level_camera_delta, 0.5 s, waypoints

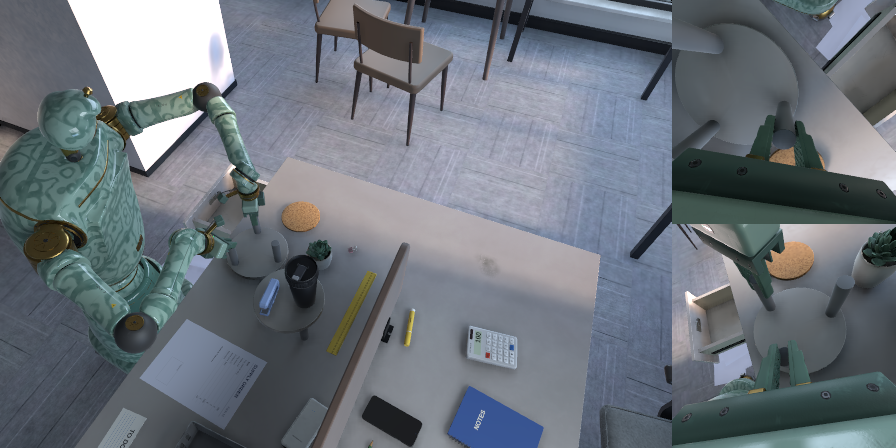R -340 1188 868, 38 75 54, 82 0 -57, 12. L -281 1221 996, 0 100 0, -10 0 100, 25. Base. Camera 2053, 0 78 62, 100 1 0

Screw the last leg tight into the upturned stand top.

R501507500499500501500 L503500500500555500475 B500500500
